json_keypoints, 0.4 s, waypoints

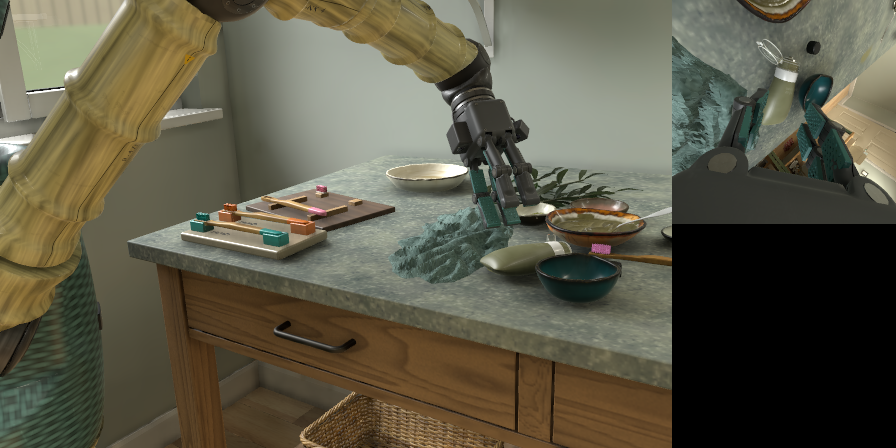R 746 -337 83, -7 -64 -76, -7 -76 65, 50. Camera 228 -1086 327, 32 90 -28, 93 -35 -6
{"arm": {"points": [754.0, -260.2, 174.6, 748.2, -310.5, 60.3, 743.3, -363.9, 105.6]}}

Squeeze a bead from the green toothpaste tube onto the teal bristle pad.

{"arm": {"points": [754.3, -268.9, 155.2, 749.8, -320.5, 41.4, 745.3, -373.4, 87.2]}}
